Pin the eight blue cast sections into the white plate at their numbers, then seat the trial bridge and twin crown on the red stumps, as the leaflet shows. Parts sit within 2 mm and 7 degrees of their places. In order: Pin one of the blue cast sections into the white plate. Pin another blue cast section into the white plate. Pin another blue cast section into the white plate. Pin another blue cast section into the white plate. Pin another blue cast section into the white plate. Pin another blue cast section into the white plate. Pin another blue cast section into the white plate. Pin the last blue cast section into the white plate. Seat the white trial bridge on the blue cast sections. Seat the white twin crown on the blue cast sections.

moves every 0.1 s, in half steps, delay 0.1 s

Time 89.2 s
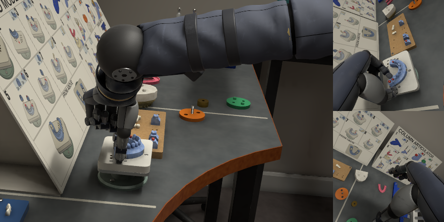C523 R532539544500600500402500518096t515488623i521606624m504606625r487607622l472604602e567504619 L489600450500600502519502402013t515474624i516437626m507455564r490458557l478459553e565533419

Lm500501508r500501503
Li499500500m500503505r500500502l500500502
Lt500502500i500501500m499502504r500500502
Lt499502500m499500502r500500502l500500502
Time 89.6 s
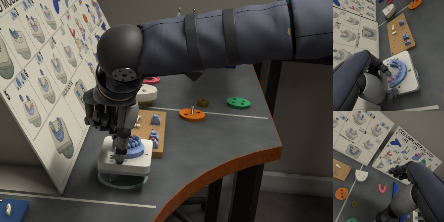C523 R532539544500600500402500518096t515488623i521606624m504606625r487607622l472604602e567504619 L489600450500600502519502402017t515476624i515432626m507456572r490459561l478460556e565533419

Lr500500502
Lm500499502r500500502l500500502
Lt500499500r500500502
L500496500t500496500
L500482500r500501501l501501501
L501468503499498502500r500501501
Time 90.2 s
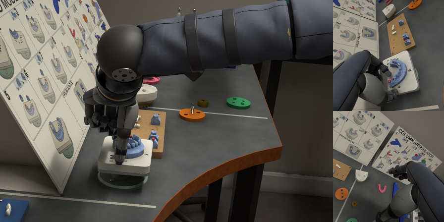C523 R532539544500600500402500518096t515488623i521606624m504606625r487607622l472604602e567504619 L489600450500600502519502402017t515477624i515432626m506456574r490459565l478460559e565533419

L504456508499494502500e514476494
L508456513500484500500e523478488
L514470529500470500500
L523490541500458500500
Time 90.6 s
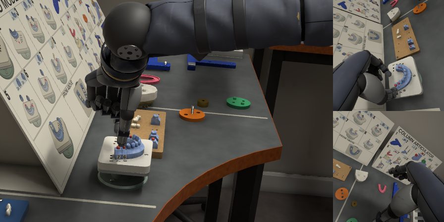C523 R532539544500600500402500518096t515488623i521606624m504606625r487607622l472604602e567504619 L489592452499600502525502403015t515474624i515432626m506456574r490460566l479461560e569529417

L523498547500450500500
L523500547500446500500
L522500545500444500500
L522500543502444501500
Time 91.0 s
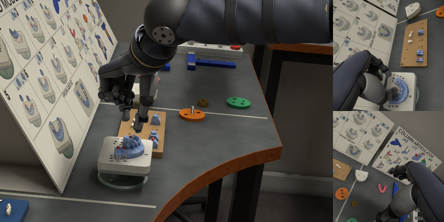C523 R532539544500600500402500518096t515488623i521606624m504606625r487607622l472604602e567504619 L494591461499600501556501417015t515474624i515432626m506456574r490460566l479461560e578528412

L520500542502444501500
L518500541502446501500e504464508
L519504539500448500500e494464513
L519508539500448500500e484470518
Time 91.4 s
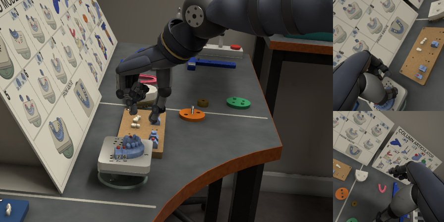C523 R532539544500600500402500518096t515488623i521606624m504606625r487607622l472604602e567504619 L498591470498600501584502446015t515474624i515432626m506456574r490460566l479461560e582523411

L518520537500446500500e471474525
L516530534500448500500
L513536527502456501500
L505538518501468503500
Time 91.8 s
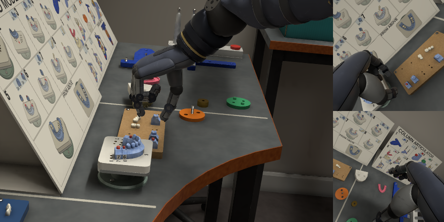C523 R532539544500600500402500518096t515488623i521606624m504606625r487607622l472604602e567504619 L502595478498600499598502481015t515474624i515432626m506456574r490460566l479461560e576517416

L501534509502482501500
L501528503
L503514499
hold
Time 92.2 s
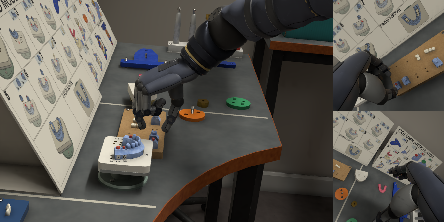C523 R532539544500600500402500518096t515488623i521606624m504606625r487607622l472604602e567504619 L503602480498600500600502496015t515474624i515432626m506456574r490460566l479461560e570518419

L502500501
hold
L500502500
L498514499
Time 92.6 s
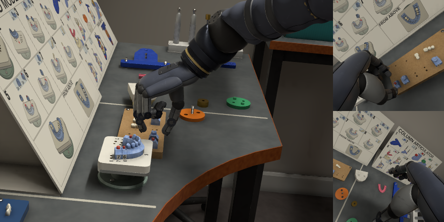C523 R532539544500600500402500518096t515488623i521606624m504606625r487607622l472604602e567504619 L503603480498600500600502496015t515474624i515432626m506456574r490460566l479461560e570519419

L498528499
L500530500
L500524500
L500516500
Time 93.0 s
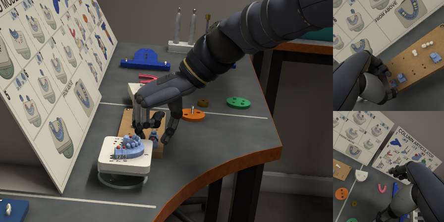C523 R532539544500600500402500518096t515488623i521606624m504606625r487607622l472604602e567504619 L503608480498600500600502496015t515474624i515432626m506456574r490460566l479461560e568520420

L500510500
hold
L500502500
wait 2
Lt500495500i500506500
L502500501
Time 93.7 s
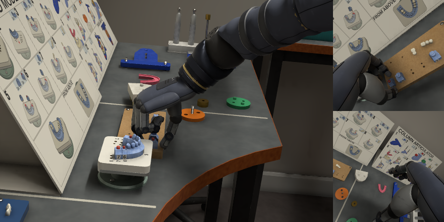C523 R532539544500600500402500518096t515488623i521606624m504606625r487607622l472604602e567504619 L503610480497600500600503496015t515474624i515433626m506456574r490460566l479461560e567521420

L502500501498500499500t500495500i500507500
Lt500496500i500507500
Lt500495500i501507500
Lt500497499i501505498
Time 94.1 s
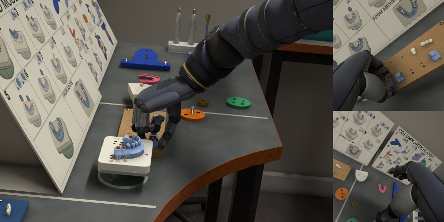C523 R532539544500600500402500518096t515488623i521606624m504606625r487607622l472604602e567504619 L503610480497600500600503496007t515469625i515438626m506456574r490460566l479461560e567521421

Lt501493497i502509496m500500497r500500498l500499498
Lr500500497l501500497
Lt501491498i501509498m500500497l501500497
Lm500500497r500500497l501500497
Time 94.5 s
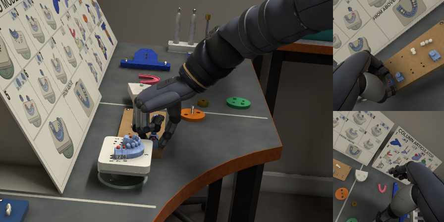C523 R532539544500600500402500518096t515488623i521606624m504606625r487607622l472604602e567504619 L503610480498600500600502496006t515469624i516440625m506456572r490460564l479461558e567521421

hold
Li501509497m500500497r500500497l500500498
Lm500500497r500500497l500500498
hold
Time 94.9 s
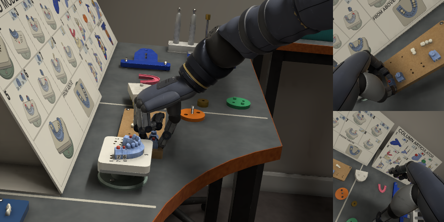C523 R532539544500600500402500518096t515488623i521606624m504606625r487607622l472604602e567504619 L503610480498600500600502496006t515469625i515440626m506456569r490460561l479461555e567521421

L500498500m500500497r500499498l500499498
L500494500
L500484500
L500472500m500500499r499499499l500499499
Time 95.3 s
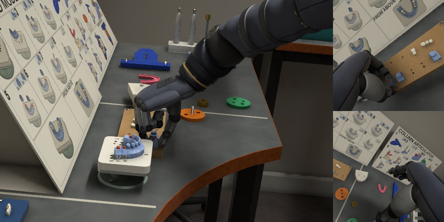C523 R532539544500600500402500518096t515488623i521606624m504606625r487607622l472604602e567504619 L503609480498600499600502496006t515469625i516440626m506456566r490459558l479460553e567521421

L500460500
L500458500
L502462501
L502472501
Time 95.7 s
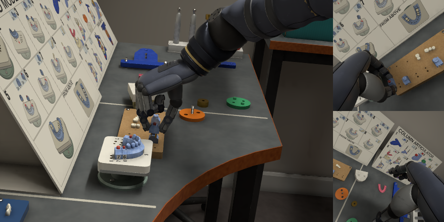C523 R532539544500600500402500518096t515488623i521606624m504606625r487607622l472604602e567504619 L503601480497600500600502496006t515469625i516440626m506456565r490458557l478459552e570518420

hold
hold
hold
L498486499500490500500
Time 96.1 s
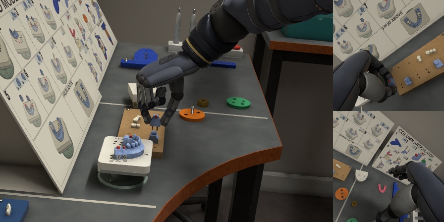C523 R532539544500600500402500518096t515488623i521606624m504606625r487607622l472604602e567504619 L503598480498600499600502496006t515469625i516440626m506456565r490458557l478459552e572516419

L496472499500476500500
L492466493500462500500
L487468488501454498500
L481476481501448498500
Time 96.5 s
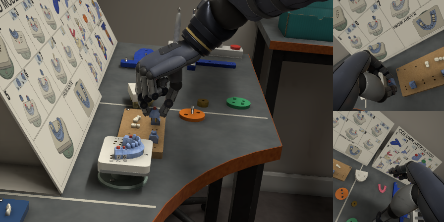C523 R532539544500600500402500518096t515488623i521606624m504606625r487607622l472604602e567504619 L502593479498600499599502516006t515469625i516440626m506456565r490458557l478459552e571513422

L477486478499448497500
L478494476498448499500
L478498476498448499500
L478500476501446498500
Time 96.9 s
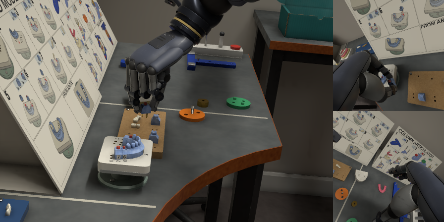C523 R532539544500600500402500518096t515488623i521606624m504606625r487607622l472604602e567504619 L497590474499600499585501552006t515469625i516440626m506456565r490458557l478459552e565508429

L477498478501446498500
L476498476500448500500
L477500474498448499500
L475502473501448498500
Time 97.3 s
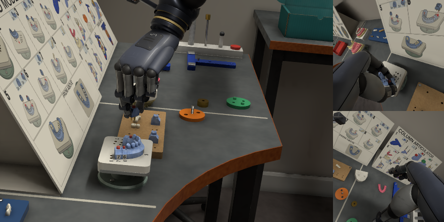C523 R532539544500600500402500518096t515488623i521606624m504606625r487607622l472604602e567504619 L492590469500600499558500581006t515469625i516440626m506456565r490458557l478459552e559507437

L475502473501450498500
L481510475500458500500
L489516480500470500500
L500522487500482500500
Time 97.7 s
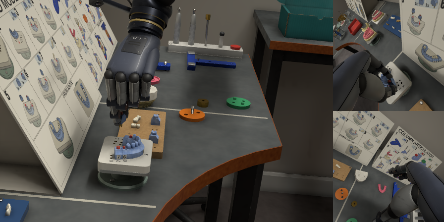C523 R532539544500600500402500518096t515488623i521606624m504606625r487607622l472604602e567504619 L488592463501600500528499596006t515469625i516440626m506456565r490458557l478459552e553508443

L506522494
L507520498
L504514499
L502508501
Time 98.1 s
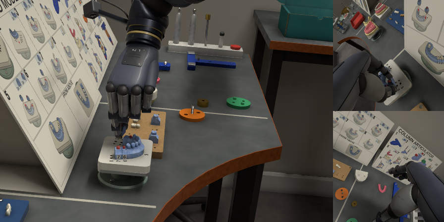C523 R532539544500600500402500518096t515488623i521606624m504606625r487607622l472604602e567504619 L489596462501600500523499597006t515469625i516440626m506456565r490458557l478459552e551510444

L500502500
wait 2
L500500500
L500502500
L500504500
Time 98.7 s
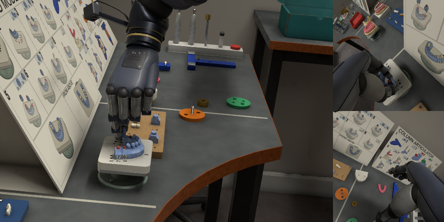C523 R532539544500600500402500518096t515488623i521606624m504606625r487607622l472604602e567504619 L489597462501600500523499597006t515469625i516440626m506456565r490458557l478459552e551511444

L500506500
L500506500
L502508501
L502508501
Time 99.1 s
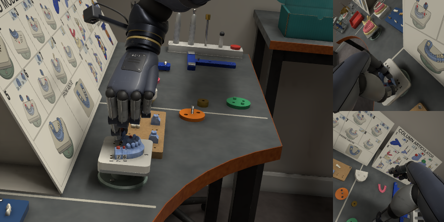C523 R532539544500600500402500518096t515488623i521606624m504606625r487607622l472604602e567504619 L489598462501600500523499597006t515469625i516440626m506456565r490458557l478459552e551511444

L500508500
L500506500
L500506500
hold
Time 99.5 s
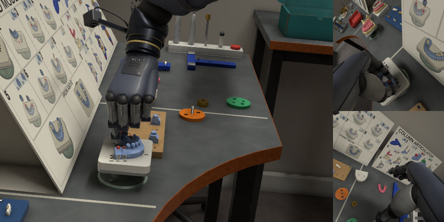C523 R532539544500600500402500518096t515488623i521606624m504606625r487607622l472604602e567504619 L489600462501600500523499597006t515469625i516440626m506456565r490458557l478459552e550512444

hold
Lt502493498i501506498r500499500
Lt500498500i500502500r500499500
Lt500501500i500499500r500501500
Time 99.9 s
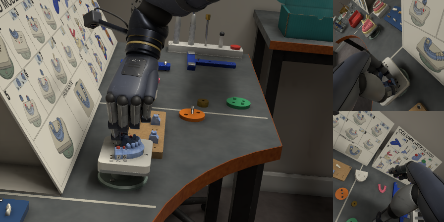C523 R532539544500600500402500518096t515488623i521606624m504606625r487607622l472604602e567504619 L489600462501600500523499597006t515469625i516440626m506456565r490458557l478459552e550512444

Lt500502500i500498500r500501500
Lt500503500i500497500
Lt500504500i499496500
Lt500505500i499492500m500501503r500500502l500501502
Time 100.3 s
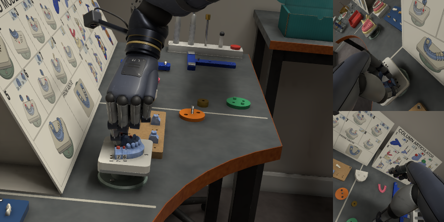C523 R532539544500600500402500518096t515488623i521606624m504606625r487607622l472604602e567504619 L489600462501600500523499597010t515472625i516438626m506456565r490459558l478459552e550512444

Lt500502499i499492499m500502504l501502505
Li499493499m500502505r500501506
Lt500499500i500498500m500501504l500500503
Li500501500r500500504l500500503
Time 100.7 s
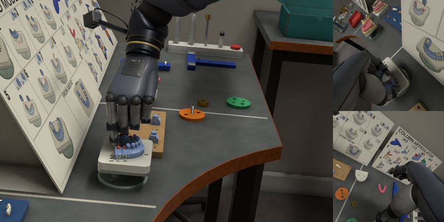C523 R532539544500600500402500518096t515488623i521606624m504606625r487607622l472604602e567504619 L489600462501600500523499597016t515475624i515430625m506458570r490460562l479461556e550512444

Li500503500m500500502r500500502l500500502
Li500503500m500500502r500500502
Lm500499502l501500501
Lr500500501
L500498500
L500486500m500499501
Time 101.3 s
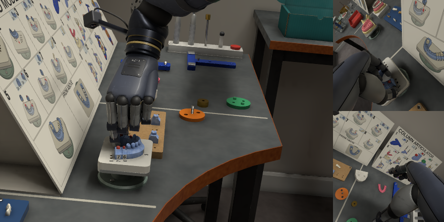C523 R532539544500600500402500518096t515488623i521606624m504606625r487607622l472604602e567504619 L489600462501600500523499597015t515474625i515432625m507457573r490460566l479461559e550512444

L500474500
L501462503500504500500e512488489
L503456505500510500500
L507460511500522500500
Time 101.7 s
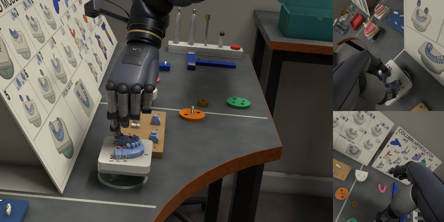C523 R532539544500600500402500518096t515488623i521606624m504606625r487607622l472604602e567504619 L489594462501600500525499597015t515474625i515432625m507457574r490460566l479461559e551510443

L513470519500534500500
L517482526498544499500
L518490531498550499500
L520494531499552502500
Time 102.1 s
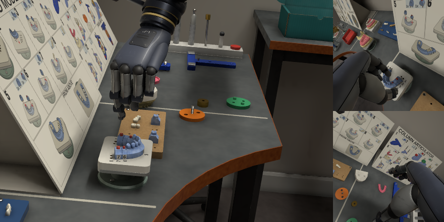C523 R532539544500600500402500518096t515488623i521606624m504606625r487607622l472604602e567504619 L492588467501600499550500587015t515474625i515432625m507457574r490460566l479461559e556507439

L518492529501552503500
L519492527502550501500
L517494526500550500500
L516494528499552502500
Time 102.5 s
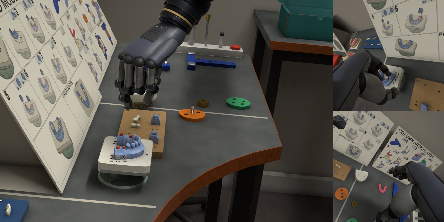C523 R532539544500600500402500518096t515488623i521606624m504606625r487607622l472604602e567504619 L495587473500600499579500562015t515474625i515432625m507457574r490460566l479461559e562506433

L518494529499552502500
L518494529502552501500
L520494529502552501500
L520492531502548501500e524520470
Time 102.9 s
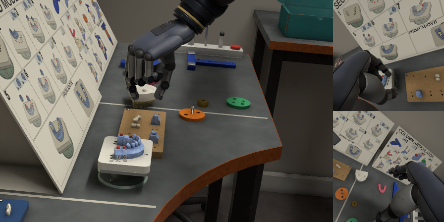C523 R532539544500600500402500518096t515488623i521606624m504606625r487607622l472604602e567504619 L499586479499600499596501528015t515474625i515432625m507457574r490460566l479461559e568508426

L519492533502544501500
L516494528500534500500
L512496521500522500500
L507498511
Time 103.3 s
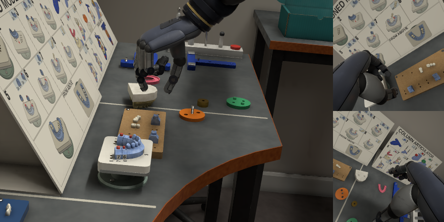C523 R532539544500600500402500518096t515488623i521606624m504606625r487607622l472604602e567504619 L503584485498600500600502499015t515474625i515432625m507457574r490460566l479461559e572511422

L503498503
hold
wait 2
R500510500e500510500 L500510500e501512498
R500526500e500526500 L500526500e501528498
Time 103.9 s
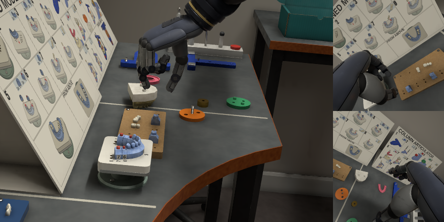C523 R532539544500600500402500518096t515488623i521606624m504606625r487607622l472604602e567504619 L503584486498600500600502497015t515474625i515432625m507457574r490460566l479461559e572511421

R500542500e500540500 L500542500500502500500e500540500
R500552500e497548501 L499552502e498546499
R500550500e497546501 L500550500e497546501
R499544502e499542502 L500544500e500542500
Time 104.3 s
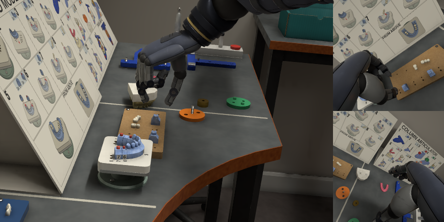C523 R532548544500600500402500518096t515488623i521606624m504606625r487607622l472604602e567511619 L503592486498600500600502496015t515474625i515432625m507457574r490460566l479461559e572518421

R500540500e500540500 L500540500e500540500
R502532501e503538499 L502532501e503538499
R500516500e503526499 L500518500e504528499
hold
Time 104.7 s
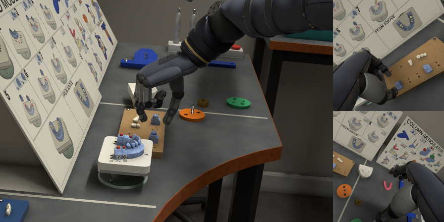C523 R532556544500600500402500518096t515488623i521606624m504606625r487607622l472604602e567520619 L503601486498600500600502496015t515474625i515432625m507457574r490460566l479461559e572527421

hold
hold
hold
R500502500 L502506501
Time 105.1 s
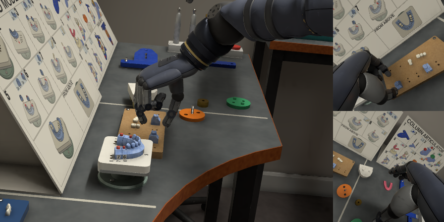C523 R532556544500600500402500518096t515488623i521606624m504606625r487607622l472604602e567521619 L503602486498600500600502496015t515474625i515432625m507457574r490460566l479461559e573529421

L502508501499498502500
L502506501
hold
hold
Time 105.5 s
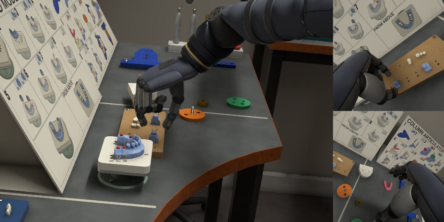C523 R532557544500600500402500518096t515488623i521606624m504606625r487607622l472604602e567521619 L503603486497600500600503497015t515474625i515432625m507457574r490460566l479461559e572529421

L498516499
L498530499
L500532500
L500524500
